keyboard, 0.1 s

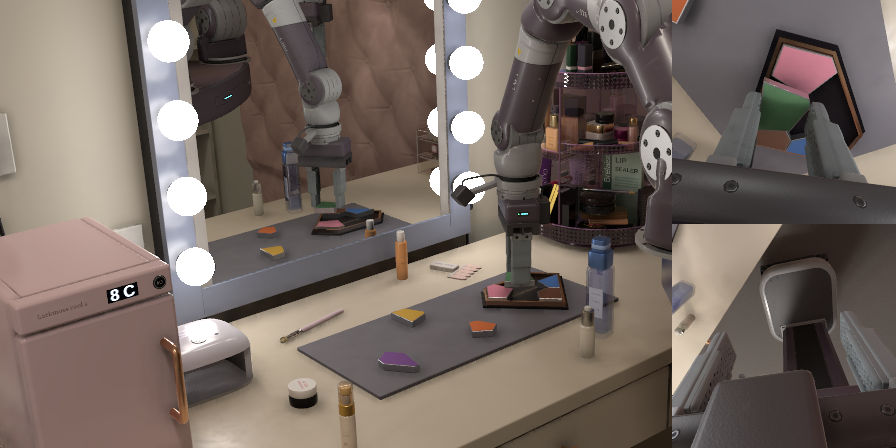R 561 355 1305, 0 100 0, 99 0 -13, 94. L 244 580 1441, 0 100 0, 2 0 100, 40. Base. Camera 640, -2 32 95, 100 7 0

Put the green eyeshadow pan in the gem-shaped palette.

L> d1 f3 e2 x3
